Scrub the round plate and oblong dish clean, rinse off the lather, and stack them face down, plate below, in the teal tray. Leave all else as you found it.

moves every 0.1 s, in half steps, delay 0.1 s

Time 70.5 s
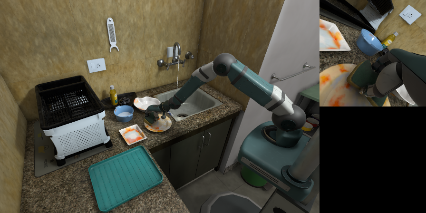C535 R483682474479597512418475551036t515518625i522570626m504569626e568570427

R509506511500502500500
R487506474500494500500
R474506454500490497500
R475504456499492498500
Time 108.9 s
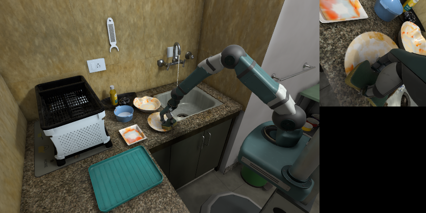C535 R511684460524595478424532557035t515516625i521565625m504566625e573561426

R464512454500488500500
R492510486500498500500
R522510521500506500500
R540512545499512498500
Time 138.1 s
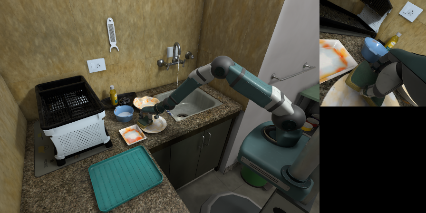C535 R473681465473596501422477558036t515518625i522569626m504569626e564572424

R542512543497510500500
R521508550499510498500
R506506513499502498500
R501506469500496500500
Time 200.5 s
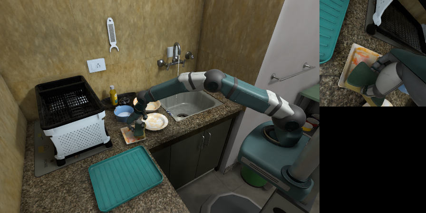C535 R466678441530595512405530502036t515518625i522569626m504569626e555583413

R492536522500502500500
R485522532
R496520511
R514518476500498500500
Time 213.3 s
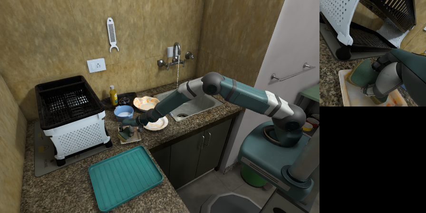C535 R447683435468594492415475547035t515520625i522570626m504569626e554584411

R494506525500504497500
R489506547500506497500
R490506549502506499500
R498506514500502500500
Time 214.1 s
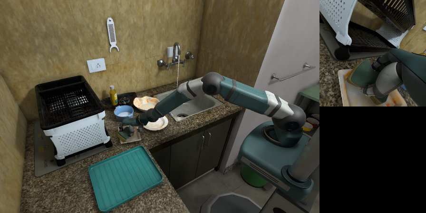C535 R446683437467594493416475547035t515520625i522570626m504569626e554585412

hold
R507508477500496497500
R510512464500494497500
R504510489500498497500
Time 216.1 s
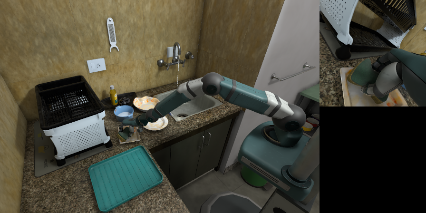C535 R446684435468594492415475547033t515522625i521570626m504570626e553585411

R494508528500504500500
R487510548500506500500
R490510549500506497500
R500510513500500497500
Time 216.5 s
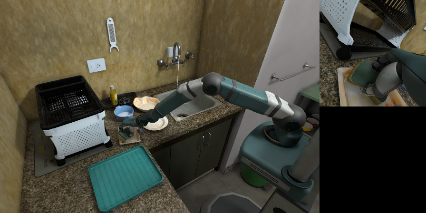C535 R446684438467594492416475548034t517520625i522570626m504569626e553586412

R509510475500496500500
R514508453500494500500
R514508453502494499500
R504508489
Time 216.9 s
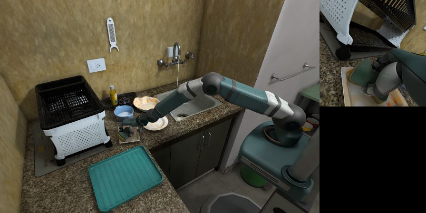C535 R447684435468594492415475547033t515522625i521570626m504570626e553585411

R495508527500504497500
R489510547499506498500
R489510547500506500500
R498510514500502500500
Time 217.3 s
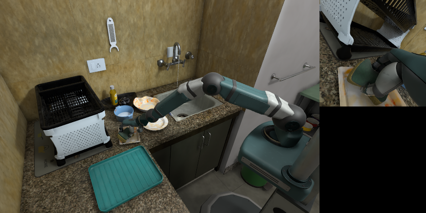C535 R446684438468594492416475548034t517520625i522570626m504569626e553586412

R509510475502496499500
R514508453502492499500
R514508453
R504508489
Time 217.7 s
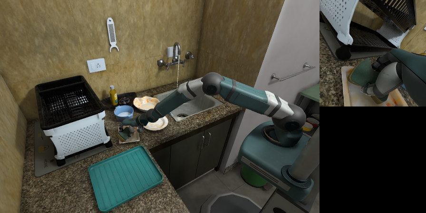C535 R446684435468594492415475547033t515522625i522570626m504570626e553585411

R495508527500504497500
R489510547499506498500
R490510549500506500500
R498510514502500499500
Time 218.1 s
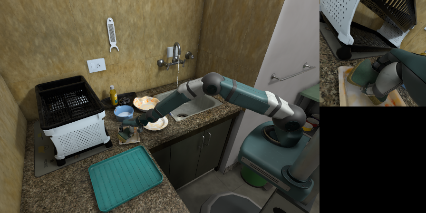C535 R446684438468594492416475548034t517520625i522570626m504569626e553586412

R509510475502496499500
R514510453500494500500
R513508452500494500500
R503508488500498497500
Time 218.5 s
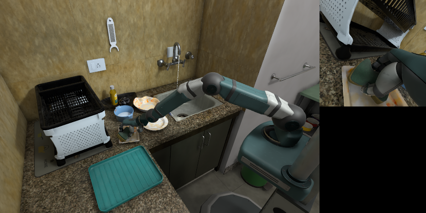C535 R447684435468594492415475547033t515522625i522570626m504570626e553585411

R495508527500502497500
R490510549499506498500
R490510549500506500500
R498510514
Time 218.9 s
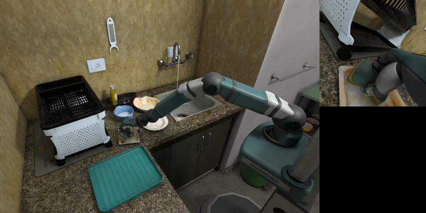C535 R446684438468594492416475548034t517521625i522570626m504569626e553586412

R509510475502496499500
R514508453502492499500
R513508452
R504508489
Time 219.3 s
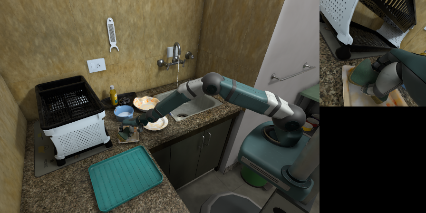C535 R447684435468594492415475547033t515522625i522570626m504570626e553585411

R494508528500504497500
R490510549499506498500
R490510549500506500500
R500510513502500499500
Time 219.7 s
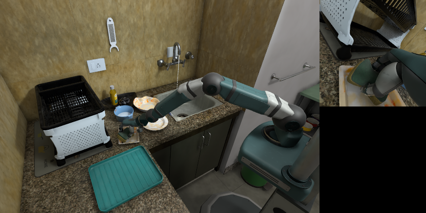C535 R446684438468594492416475548034t517520625i522570626m504569626e553586412

R507502479502496499500
R507464474
R504426486
R502436499
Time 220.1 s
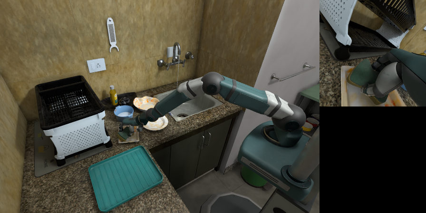C535 R446681437468595492415475547035t515520625i522570626m504570626e554583411

R503474500
hold
hold
R500498500500500500500
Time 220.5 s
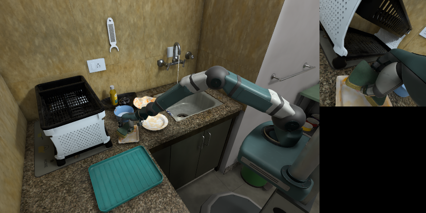C535 R446673437468595492415475547036t515519625i522570626m504570626e556578411

hold
hold
R498502520522482485500
R497502541545462473500
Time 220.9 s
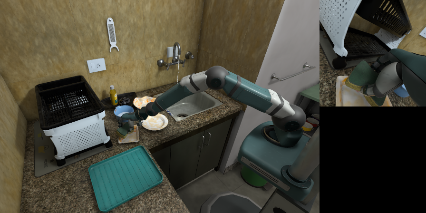C535 R446673437468595492415475547036t515519625i522570626m504570626e556578411

R497502551554452465500
R498504550550450466500
R499518541540456471500
R500536533531466478500
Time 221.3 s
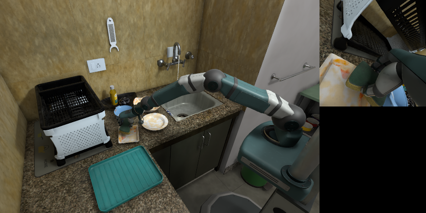C535 R446674447489597519402486511036t515519625i522570626m504570626e555583413

R500550520519480488500
R497554505
R479536496500498500500
R467522493500498500500
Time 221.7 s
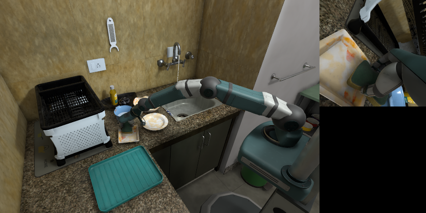C535 R446682452494594532400496493036t514519625i522570626m504569626e552593415

R490516497500500500500
R527514502
R551512506499504498500
R551512506499504498500
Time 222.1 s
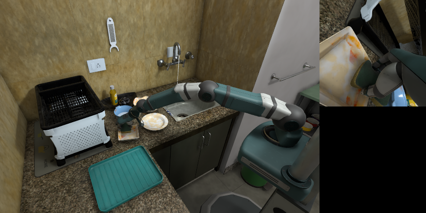C535 R445683452494594533400496493035t513519625i521569626m504569626e552595415

R514512502
R475512494499500498500
R453512492499498498500
R453510492
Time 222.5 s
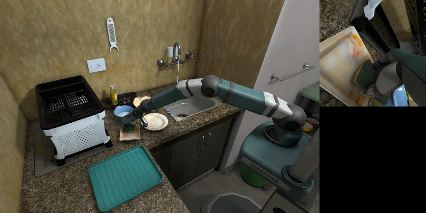C535 R448683452494594533400496493034t513518625i521569626m504567625e553592416

R488510497
R527510502
R551510506500504500500
R552510508
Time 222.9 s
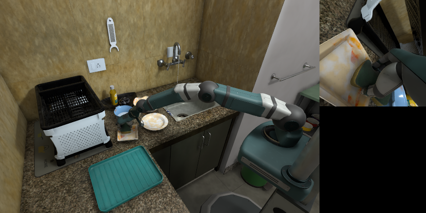C535 R445683452494594533400496492035t513519625i522569626m504569626e552595415

R514510502
R473510495
R450510491497498500500
R453508492
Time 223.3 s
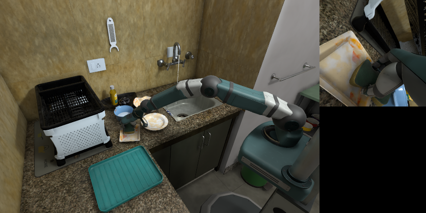C535 R448684452494594533400496493035t513519625i522569626m504568625e553592416

R489506496
R530506502500502500500
R551506506500504500500
R549506507
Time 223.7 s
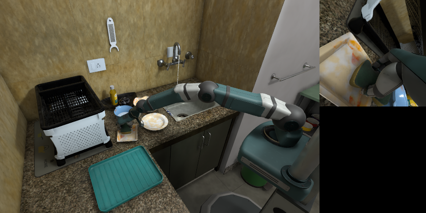C535 R445684452494594533400497493035t513519625i522569626m504569626e552595415

R513506500
R473508495499500498500
R450508491499498498500
R453506492
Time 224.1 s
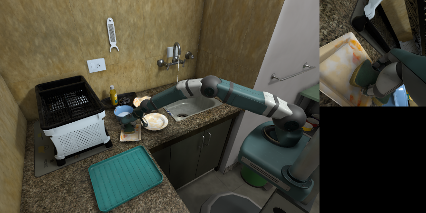C535 R448684452495594533400497493035t513519625i522569626m504569626e553592416

R489506496
R530506502
R551506506498504501500
R549506507498506501500
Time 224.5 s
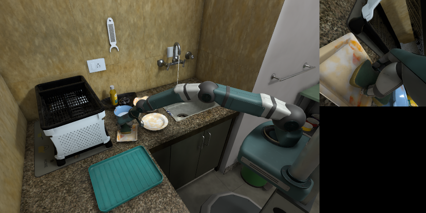C535 R445684452495594533400497492035t513519625i522569626m504569626e552596415

R514506502500502500500
R478506495
R472506494499498498500
hold
